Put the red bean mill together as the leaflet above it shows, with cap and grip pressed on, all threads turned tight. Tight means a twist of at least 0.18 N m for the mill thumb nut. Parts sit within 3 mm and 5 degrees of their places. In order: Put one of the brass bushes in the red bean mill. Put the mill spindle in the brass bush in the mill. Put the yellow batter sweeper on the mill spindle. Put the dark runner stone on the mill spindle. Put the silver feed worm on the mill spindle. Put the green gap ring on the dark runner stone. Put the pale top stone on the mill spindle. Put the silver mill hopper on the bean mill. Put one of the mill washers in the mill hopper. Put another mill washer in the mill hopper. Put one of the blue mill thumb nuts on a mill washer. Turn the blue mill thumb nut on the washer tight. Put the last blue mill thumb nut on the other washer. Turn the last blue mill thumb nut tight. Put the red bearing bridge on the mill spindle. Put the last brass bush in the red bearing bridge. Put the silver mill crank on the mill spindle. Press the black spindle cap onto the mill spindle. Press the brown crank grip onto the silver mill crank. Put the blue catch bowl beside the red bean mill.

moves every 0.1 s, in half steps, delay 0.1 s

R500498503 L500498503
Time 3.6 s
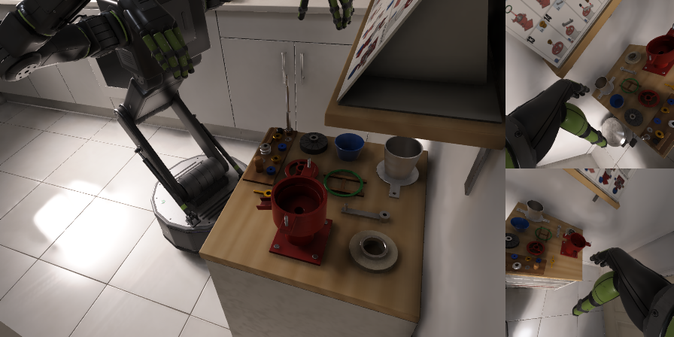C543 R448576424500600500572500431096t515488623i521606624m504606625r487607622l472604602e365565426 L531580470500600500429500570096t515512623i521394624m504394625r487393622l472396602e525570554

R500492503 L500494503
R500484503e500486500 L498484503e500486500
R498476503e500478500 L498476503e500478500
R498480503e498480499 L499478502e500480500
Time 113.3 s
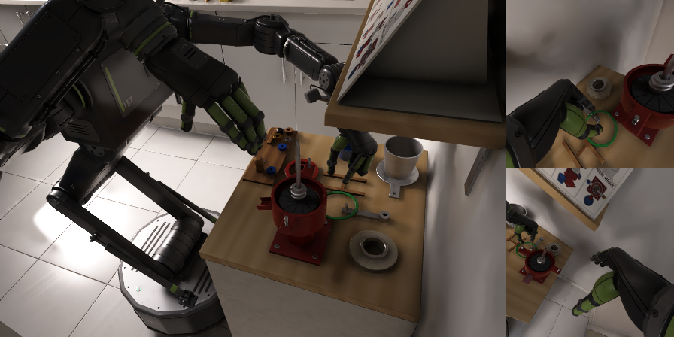C543 R480573355500600500593500464096t515488623i521606624m504606625r487607622l472604602e402561325 L537642395471593475434500575021t515488625i516448626m506456574r490460566l478461560e501597495

Lt500492500m500500501
Lt500491500i499494502m500500501r500500501l500500501
Lt500499500i498478501
Lt500514500i498465501
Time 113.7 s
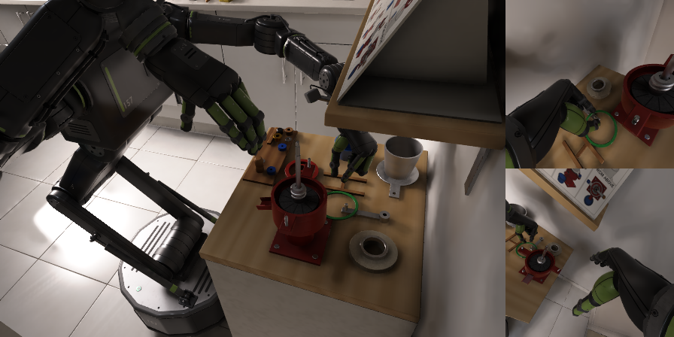C543 R480573355500600500593500464096t515488623i521606624m504606625r487607622l472604602e402561325 L537642395471593475434500575009t515477625i517450625m506456574r490460566l479461560e501597495

Lt500525500i499463500
Lt500529499i499466498
Li500478498
hold
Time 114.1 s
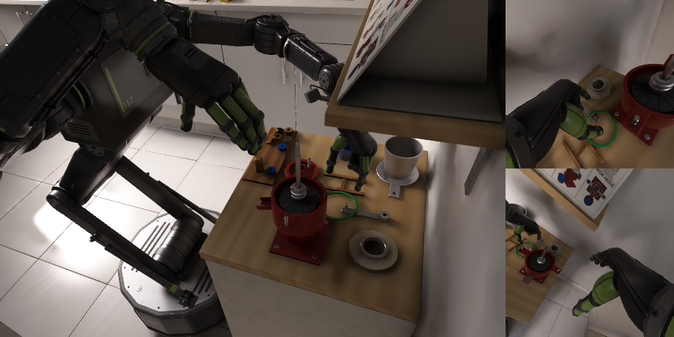C543 R480573355500600500593500464096t515488623i521606624m504606625r487607622l472604602e402561325 L537642395471593475434500575051t515498625i515409626m506456574r490460566l479461560e501597495

Lt500506499i500494498
Lt500505499i500497499
hold
Lt500501500
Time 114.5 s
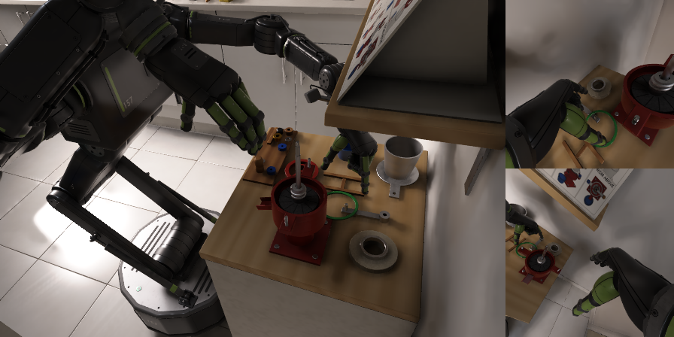C543 R480573355500600500593500464096t515488623i521606624m504606625r487607622l472604602e402561325 L537642395471593475434500575070t515511623i515395624m506456574r490460566l479461560e501597495

hold
L498510503
L495528506500502500500
L494552508500504500500
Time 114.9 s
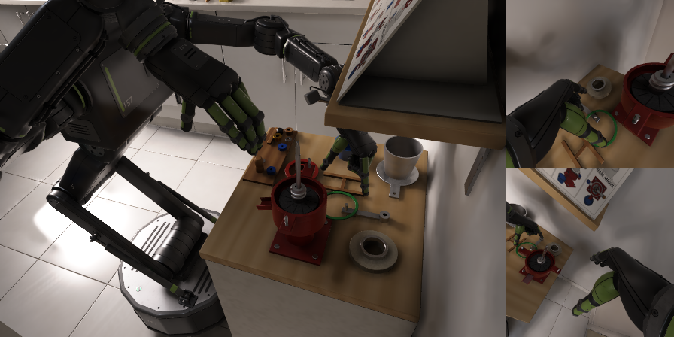C543 R480573355500600500593500464096t515488623i521606624m504606625r487607622l472604602e402561325 L536644395471593476435500576072t515512623i515394624m506456574r490460566l479461560e501597495

L495568511500506500500
L495566511
L496546509498504499500
L495526506
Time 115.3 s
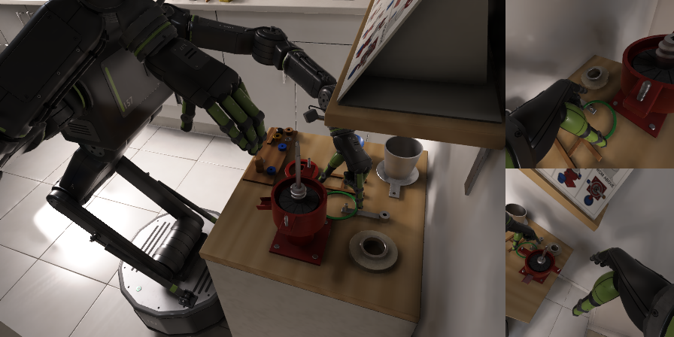C543 R480573355500600500593500464096t515488623i521606624m504606625r487607622l472604602e402561325 L535657397470593477437499578072t515512623i515394624m506456574r490460566l479461560e500604495

L498510503
hold
L499498502
hold
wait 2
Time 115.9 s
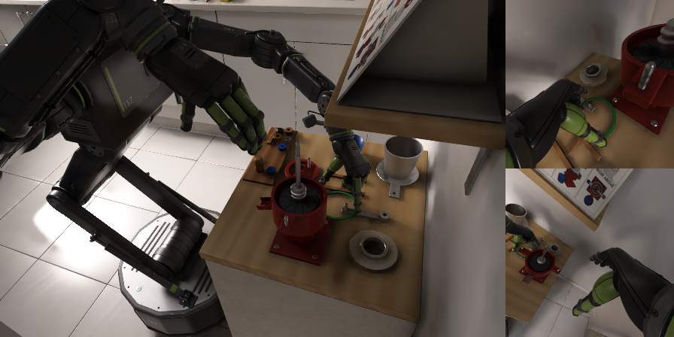C543 R480573355500600500593500464096t515488623i521606624m504606625r487607622l472604602e402561325 L535660397471593476438500578072t515512623i515394624m506456574r490460566l479461560e499607495

L498512503
L498528503
L497534500
L499528502
